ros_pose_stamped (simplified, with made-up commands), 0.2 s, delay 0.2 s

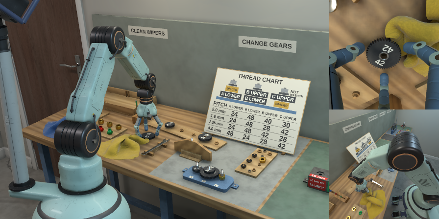R 475 -64 27, -3 3 -100, 5 100 3, 72, tips 0 -44 146, 38 21 146, -38 22 147. Base. Camera -1067 -644 863, 87 28 -40, 27 -96 -7
pose: {position: {x: 0.4750, y: -0.0636, z: 0.0270}, orientation: {x: -0.026, y: -0.999, z: -0.015, w: 0.016}}
gripper: {position: 0.0715}
thumb: {thumb_x: 0.0000, thumb_y: -0.0440, thumb_z: 0.1461}
index: {index_x: 0.0380, index_y: 0.0215, index_z: 0.1463}
middle: {middle_x: -0.0378, middle_y: 0.0219, middle_z: 0.1465}
base: {forward: 0.0000, left: 0.0000, turn_left: 0.000}

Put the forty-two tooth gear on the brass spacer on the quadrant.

pose: {position: {x: 0.4747, y: -0.0635, z: 0.0168}, orientation: {x: -0.030, y: -0.999, z: -0.015, w: 0.016}}
gripper: {position: 0.0590}
thumb: {thumb_x: 0.0000, thumb_y: -0.0390, thumb_z: 0.1462}
index: {index_x: 0.0334, index_y: 0.0191, index_z: 0.1463}
middle: {middle_x: -0.0338, middle_y: 0.0189, middle_z: 0.1465}
base: {forward: 0.0000, left: -0.0001, turn_left: 0.000}
